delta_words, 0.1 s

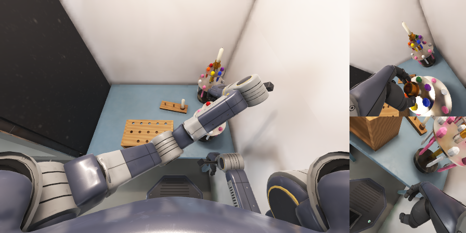R 189 722 113, -1 91 -42, 0 42 91, 41, tips 15 19 124, 24 75 126, 7 74 125, -10 40 66, -22 39 60. L 193 469 351, 1 100 0, 24 0 -97, 41, tips 15 -19 125, 24 -75 126, 6 -75 125, -10 -41 66, -21 -39 60. Base. Head 0 59. Camera 785, 0 86 52, 100 0 0

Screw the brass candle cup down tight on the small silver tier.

R right 1 open 1t500499500m500500500r500500499l501500499 L right 0 tipaway 0 close 7t500495500i500505500m500505500r500500499l501500500 B500500500
